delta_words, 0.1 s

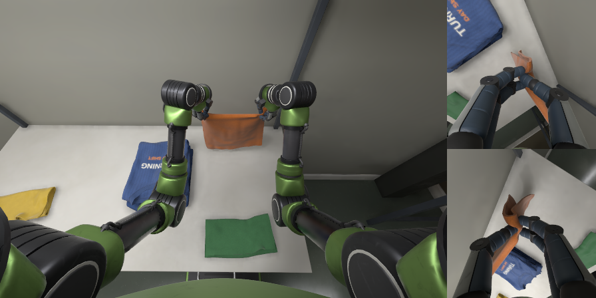R 158 539 508, 0 96 28, 57 23 -79, 0, tips 0 -13 145, 12 2 146, -12 3 146. L -77 539 508, 0 96 27, 58 -23 78, 0, tips 0 6 144, 12 -3 147, -12 3 143. Base. Head 0 57. Camera 1663, 0 84 54, 100 0 0

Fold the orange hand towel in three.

R right 0t500529484i500478487m500479488 L right 0t500476485i500524486m500514492 B500500500
